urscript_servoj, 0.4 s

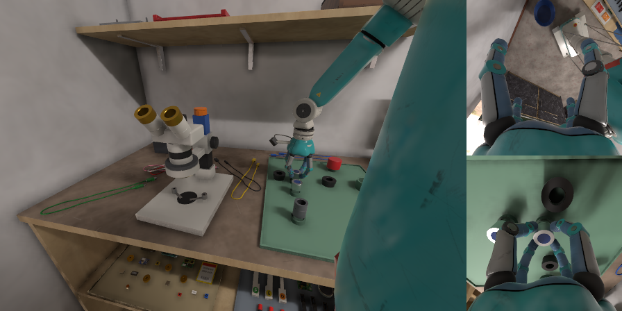R joints 67 99 -120 95 -74 34 -71, 272 -617 47, 0 0 -100, -36 -93 0, 30, tips 0 -22 123, 21 0 123, 0 21 123, -22 0 123. L joints 99 76 -57 103 -60 116 -16, 373 302 486, -5 1 -100, 28 -96 -2, 126, tips 0 73 123, 73 0 123, 0 -73 123, -73 0 123. Torso joints 534. Base. Head -53 24. Camera 132 -74 342, 55 -73 -41, -80 -61 0
servoj([1.1637, 1.7192, -2.0914, 1.6634, -1.2921, 0.6017, -1.2339]) # right
rq_move(194) # right
set_thumb([0.000, -0.022, 0.123]) # right
set_index([0.021, 0.000, 0.123]) # right
set_middle([0.000, 0.021, 0.123]) # right
set_ring([-0.022, 0.000, 0.123]) # right
servoj([1.7255, 1.3196, -0.9899, 1.7915, -1.0469, 2.0180, -0.2742]) # left
rq_move(0) # left
set_thumb([0.000, 0.073, 0.123]) # left
set_index([0.073, 0.000, 0.123]) # left
set_middle([0.000, -0.073, 0.123]) # left
set_ring([-0.073, 0.000, 0.123]) # left
set_torso([0.534])
set_base([0.000, 0.000, 0.0000])
set_head([-0.9193, 0.4201])

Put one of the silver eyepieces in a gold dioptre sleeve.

servoj([1.1772, 1.7364, -2.0853, 1.6761, -1.2996, 0.6216, -1.2305]) # right
rq_move(231) # right
set_thumb([0.000, -0.006, 0.116]) # right
set_index([-0.002, 0.000, 0.112]) # right
set_middle([0.000, 0.002, 0.113]) # right
set_ring([0.002, 0.000, 0.112]) # right
servoj([1.7251, 1.3206, -0.9897, 1.7921, -1.0467, 2.0178, -0.2745]) # left
set_base([0.000, 0.000, 0.0004])
